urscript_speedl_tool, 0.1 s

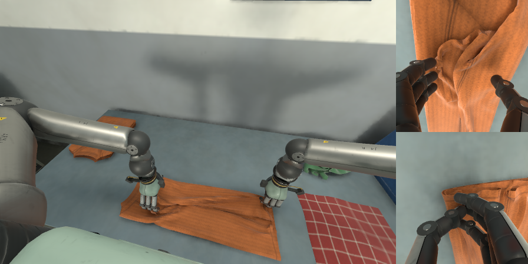R 307 654 221, -2 99 -13, -20 -13 -97, 0, tips 0 -2 143, 23 -3 144, 0 9 149, -23 -6 144. L -179 620 231, 0 100 -5, 19 5 98, 85, tips 0 56 146, 23 -47 147, 0 -46 147, -23 -48 147. Base. Head 12 45. Camera 691, 0 71 71, 100 0 0

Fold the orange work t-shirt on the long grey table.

speedl(in_tool([0.000, 0.000, 0.000, 0.00, 0.00, 0.00]), a=5) # right
rq_move(255) # right
set_thumb([0.000, 0.000, 0.000]) # right
set_index([0.000, 0.000, 0.000]) # right
set_middle([0.000, 0.000, 0.000]) # right
set_ring([0.000, 0.000, 0.000]) # right
speedl(in_tool([0.012, 0.068, 0.000, 0.00, 0.00, 0.00]), a=5) # left
rq_move(121) # left
set_thumb([0.000, -0.026, 0.000]) # left
set_index([0.000, 0.032, 0.000]) # left
set_middle([0.000, 0.033, 0.000]) # left
set_ring([0.000, 0.031, 0.000]) # left
set_base([0.000, 0.000, 0.00])
set_head([0.00, 0.00])
